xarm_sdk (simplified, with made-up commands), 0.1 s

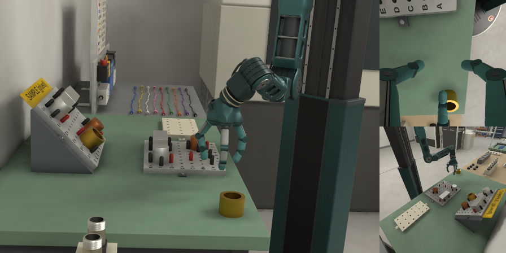R 379 35 89, 1 -1 -100, -31 95 -1, 78, tips 0 -47 152, 41 24 153, -41 24 152. Base. Camera 1347 939 499, -66 -71 -24, -74 67 6
arm.set_servo_cartesian([378.7, 35.0, 88.7, -179.4, 0.1, -162.1])
arm.set_gripper_position(449)
arm.move_thumb(0.0, -47.3, 152.5)
arm.move_index(41.0, 23.6, 152.6)
arm.move_middle(-41.0, 23.7, 152.3)
base.move(0.0, 0.0, 0.0)

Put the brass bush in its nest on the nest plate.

arm.set_servo_cartesian([408.0, 79.5, 88.7, -179.9, 0.1, -159.6])
arm.set_gripper_position(452)
arm.move_thumb(0.0, -47.5, 152.5)
arm.move_index(41.0, 24.2, 152.6)
arm.move_middle(-41.4, 23.8, 152.4)
